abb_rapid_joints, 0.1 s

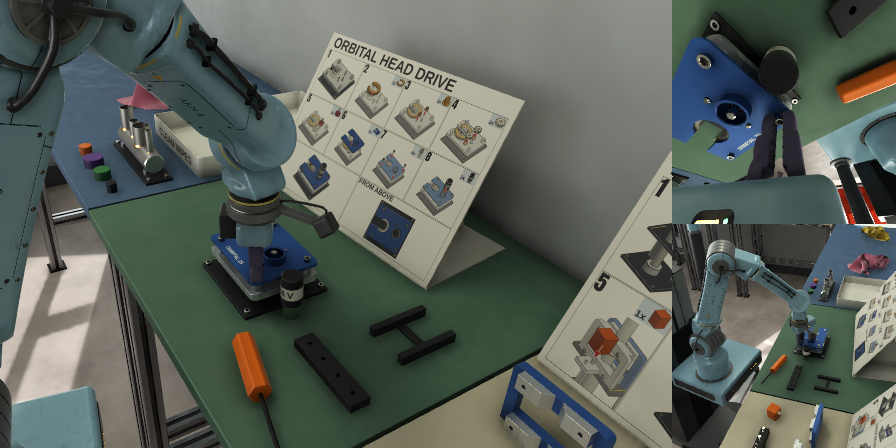R joints 0 15 30 122 -25 53 -136, 407 172 68, 1 0 -100, -35 -94 0, 8. Torso joints 423. Base. Camera 221 -458 542, 37 77 -52, 92 -40 5
MoveAbsJ [-0.4,14.8,30.5,121.8,-24.9,53.1,-135.6], vmax, fine, tool0;
g_MoveTo 8.4;
Set_torso [423.3];
Set_base [0.0,0.0,0.0];

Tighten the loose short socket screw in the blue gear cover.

MoveAbsJ [-1.7,14.6,28.9,121.9,-24.2,53.0,-128.3], vmax, fine, tool0;
g_MoveTo 0.0;
Set_base [0.0,-0.1,0.0];
